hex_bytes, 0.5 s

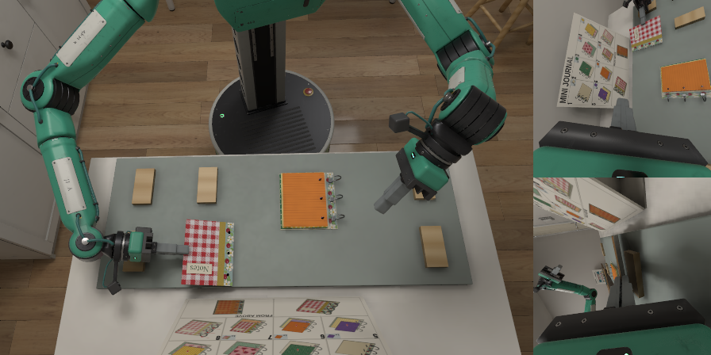R -229 892 187, 94 33 0, -33 94 -1, 2. L 187 666 219, -53 71 -46, 11 59 80, 0. Base. Camera 953, -3 92 38, 100 4 0

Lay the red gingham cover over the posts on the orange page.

7F17397E1800800800FFF800800800800800800FFC800800800
